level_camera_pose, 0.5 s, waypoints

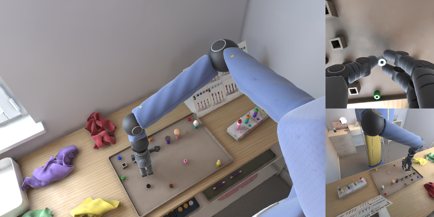R -159 1209 581, -2 100 3, 30 3 -95, 7, tips 0 -15 176, 15 15 178, -15 15 178. Base. Camera 1258, -5 79 61, 100 6 0
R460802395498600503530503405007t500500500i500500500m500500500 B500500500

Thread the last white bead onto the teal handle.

R460797395499600503531503405000t500504499i500496499m500497499
